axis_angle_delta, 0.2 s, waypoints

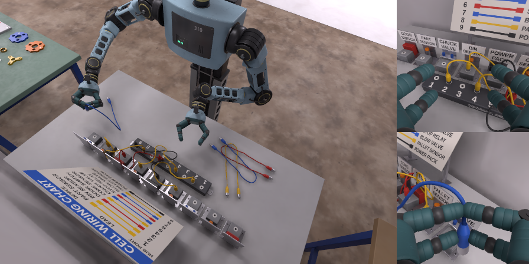R 545 -260 179, 81 53 -25, 59 -76 27, 0, tips 19 -5 107, 19 6 107, -19 13 108, -19 -12 107. L 428 203 183, 88 31 -35, 33 -94 0, 64, tips 19 40 123, 19 -40 123, -19 -40 124, -19 40 124. Base. Camera 807 419 930, -49 -24 -84, -52 85 6

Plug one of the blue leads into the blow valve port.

right position: 1.9 1.1 1.1; rotation: 0.56 -0.19 -0.80 14.9; gripper: 0.0; thumb: 0.0 0.8 -0.6; index: 0.0 -1.2 -1.1; middle: 0.0 -1.5 -1.2; ring: 0.0 1.4 -1.1
left position: 0.0 0.0 0.0; rotation: -0.99 -0.01 -0.15 0.1; gripper: 6.4; thumb: 0.0 0.0 0.0; index: 0.0 0.0 0.0; middle: 0.0 0.0 0.0; ring: 0.0 0.0 0.0
base: 0.0 0.0 0.0
